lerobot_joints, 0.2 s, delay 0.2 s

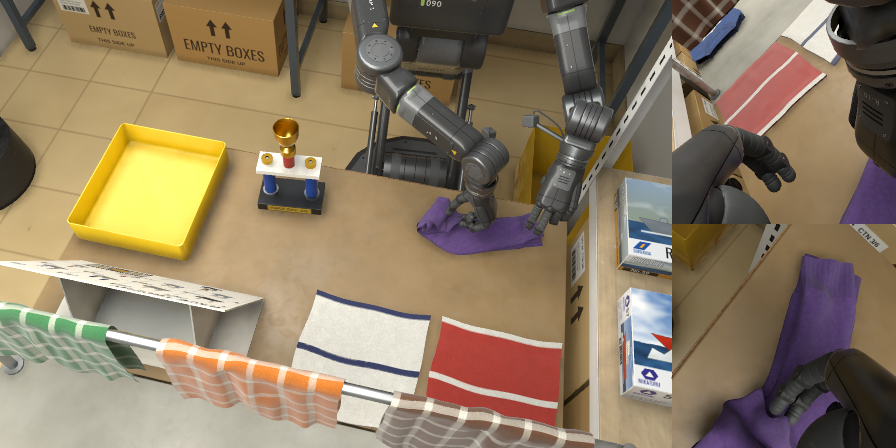R joints 83 -10 -93 44 87 -78 -30, 512 72 43, -6 -53 -85, 9 84 -53, 26, tips 15 26 124, 24 68 125, 6 67 125, -10 41 65, -21 39 59. L joints 41 23 -14 101 32 -96 5, 547 224 127, 0 0 -100, -96 28 0, 44, tips 15 -17 124, 24 -76 125, 6 -76 125, -10 -40 66, -21 -39 59. Torso joints 296. Base. Camera 1293 -111 1173, -53 -7 -84, -14 99 1
{"right_j1.pos": 83.2, "right_j2.pos": -9.5, "right_j3.pos": -92.9, "right_j4.pos": 44.3, "right_j5.pos": 87.4, "right_j6.pos": -78.3, "right_j7.pos": -29.7, "right_grip.pos": 28, "right_thumb_x.pos": 14.8, "right_thumb_y.pos": 26.0, "right_thumb_z.pos": 124.4, "right_index_x.pos": 23.6, "right_index_y.pos": 67.6, "right_index_z.pos": 125.2, "right_middle_x.pos": 6.1, "right_middle_y.pos": 67.3, "right_middle_z.pos": 125.2, "right_ring_x.pos": -9.9, "right_ring_y.pos": 41.1, "right_ring_z.pos": 65.1, "right_little_x.pos": -21.3, "right_little_y.pos": 39.3, "right_little_z.pos": 59.2, "left_j1.pos": 41.5, "left_j2.pos": 22.7, "left_j3.pos": -13.5, "left_j4.pos": 101.0, "left_j5.pos": 32.3, "left_j6.pos": -95.6, "left_j7.pos": 4.7, "left_grip.pos": 46, "left_thumb_x.pos": 15.4, "left_thumb_y.pos": -17.3, "left_thumb_z.pos": 124.2, "left_index_x.pos": 23.9, "left_index_y.pos": -76.3, "left_index_z.pos": 125.4, "left_middle_x.pos": 6.0, "left_middle_y.pos": -76.5, "left_middle_z.pos": 125.0, "left_ring_x.pos": -9.9, "left_ring_y.pos": -39.9, "left_ring_z.pos": 66.0, "left_little_x.pos": -21.1, "left_little_y.pos": -39.4, "left_little_z.pos": 59.0, "t1.pos": 296.1, "forward.pos": 0.0, "left.pos": 0.0, "turn_left.pos": 0.0}

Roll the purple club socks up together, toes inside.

{"right_j1.pos": 83.6, "right_j2.pos": -6.2, "right_j3.pos": -91.5, "right_j4.pos": 49.4, "right_j5.pos": 87.6, "right_j6.pos": -76.8, "right_j7.pos": -28.3, "right_grip.pos": 51, "right_thumb_x.pos": 14.8, "right_thumb_y.pos": 14.0, "right_thumb_z.pos": 124.4, "right_index_x.pos": 23.6, "right_index_y.pos": 79.3, "right_index_z.pos": 125.2, "right_middle_x.pos": 6.0, "right_middle_y.pos": 79.9, "right_middle_z.pos": 125.2, "right_ring_x.pos": -9.9, "right_ring_y.pos": 40.1, "right_ring_z.pos": 66.1, "right_little_x.pos": -21.5, "right_little_y.pos": 39.6, "right_little_z.pos": 58.5, "left_j1.pos": 41.5, "left_j2.pos": 22.6, "left_j3.pos": -13.6, "left_j4.pos": 101.0, "left_j5.pos": 32.2, "left_j6.pos": -95.6, "left_j7.pos": 4.7, "left_grip.pos": 46, "left_thumb_x.pos": 15.3, "left_thumb_y.pos": -17.0, "left_thumb_z.pos": 124.9, "left_index_x.pos": 23.8, "left_index_y.pos": -76.2, "left_index_z.pos": 125.4, "left_middle_x.pos": 6.0, "left_middle_y.pos": -76.5, "left_middle_z.pos": 125.0, "left_ring_x.pos": -9.9, "left_ring_y.pos": -39.8, "left_ring_z.pos": 66.0, "left_little_x.pos": -21.5, "left_little_y.pos": -39.6, "left_little_z.pos": 58.6, "t1.pos": 296.1, "forward.pos": 0.0, "left.pos": 0.0, "turn_left.pos": 0.0}
